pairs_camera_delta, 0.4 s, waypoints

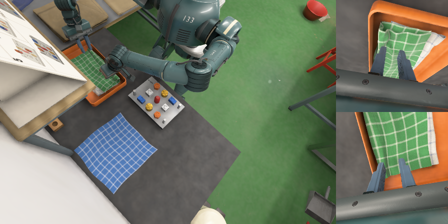R -403 -312 856, 4 61 79, -69 58 -42, 27. L -273 -179 826, -44 14 89, -68 59 -43, 24. Base. Camera 800, 16 -35 -92

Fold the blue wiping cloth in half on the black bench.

R: position x=-16 y=+12 z=-14 rotation rx=+2.5 ry=+2.9 rz=-0.6 grip=-7 | L: position x=-15 y=+11 z=-14 rotation rx=+2.9 ry=+2.8 rz=-0.6 grip=-9 | base forward=+0 left=+0 turn_left=+0.0
